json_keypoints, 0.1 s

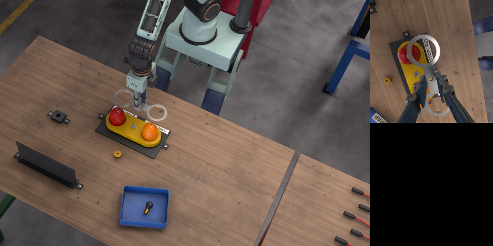R 454 -33 122, -1 1 -100, -100 2 1, 22. Camera 1472 436 1646, -55 -16 -82, -42 90 10
{"arm": {"points": [456.2, -34.3, 242.4, 475.7, -33.8, 122.1, 433.3, -32.9, 122.7]}}

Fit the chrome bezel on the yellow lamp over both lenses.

{"arm": {"points": [492.9, -35.8, 240.4, 507.4, -35.2, 120.4, 477.5, -34.6, 120.5]}}
